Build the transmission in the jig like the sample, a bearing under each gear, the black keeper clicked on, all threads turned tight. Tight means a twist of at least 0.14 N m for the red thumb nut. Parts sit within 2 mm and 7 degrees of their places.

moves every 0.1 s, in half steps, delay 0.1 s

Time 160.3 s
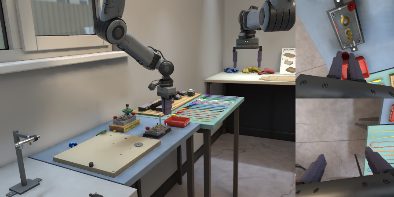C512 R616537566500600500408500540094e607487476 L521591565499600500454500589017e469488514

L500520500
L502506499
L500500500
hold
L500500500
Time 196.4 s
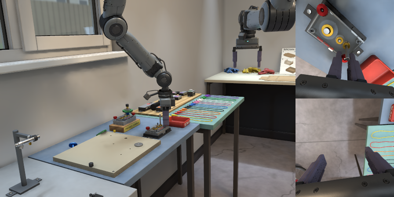C512 R616537566500600500408500540094e607487476 L519600564500600501523499597018e469482530

L502500499500598500500
L501500497500560500500
hold
hold
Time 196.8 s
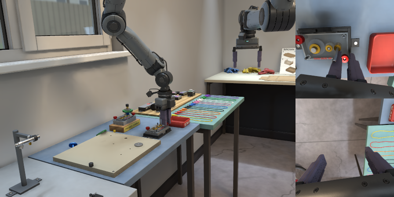C512 R616537566500600500408500540094e607487476 L519600564500600501573499569018e470479535

hold
L502498499500502500510
L502498499500496500506
L502500499499456498500
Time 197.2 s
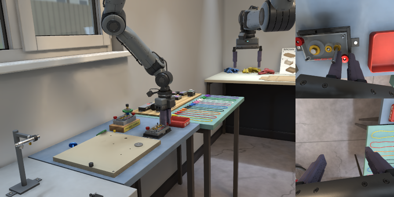C512 R616537566500600500408500540094e607487476 L519600564500600501573499568018e470479535

L500500500500414500500
L497500499498396501500
L502500499500392500500
L500500500500394500500
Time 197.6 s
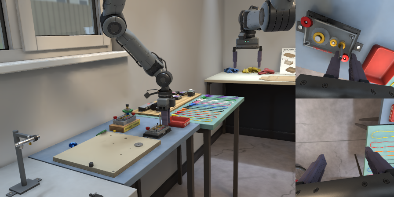C512 R616537566500600500408500540094e607487476 L520600564500600500518500598024e470483527

L500500500500396500500
L498500501500394500500
L500500500500402500476
L499502498501438502500
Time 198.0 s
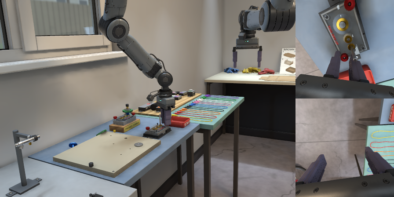C512 R616537566500600500408500540094e607487476 L519600564500600500440500580024e472488516

L500502500501484502500
L501500502500542500500
L499498503500586500500
L501498502500604500500
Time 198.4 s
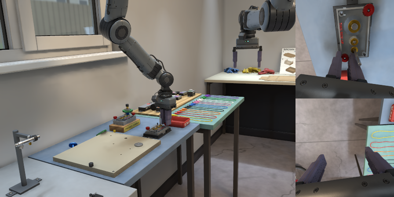C512 R616537566500600500408500540094e607487476 L519600563499600500445500583018e471487519

L500500500500608500500
L500500500500606500500
L500498500500604500500
L500498500500606500500
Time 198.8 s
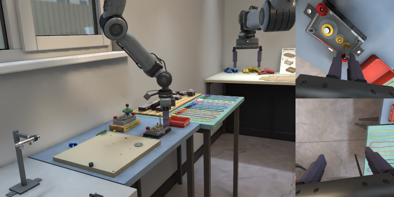C512 R616537566500600500408500540094e607487476 L520600564500600501523499597018e470482530

L500500500500598500510
L500500500500562500506
L500498500500516500500
L500498500500460500500
